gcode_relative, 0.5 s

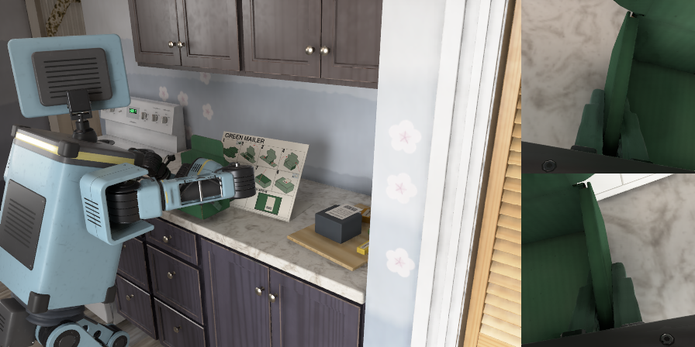R 532 -72 49, 62 -1 -78, -1 -100 1, 9. L 536 144 49, 62 -1 -78, -1 -100 1, 9. Base. Camera -533 -1271 765, 70 63 -35, 66 -75 -3

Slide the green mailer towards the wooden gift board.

T1 G91 G1 X0.0 Y0.0 Z0.0 A0.0 B0.0 C0.0 S0.0
T2 G91 G1 X0.0 Y0.0 Z0.0 A0.0 B0.0 C0.0 S0.0
M100 (base) 0.7 -83.1 1.7
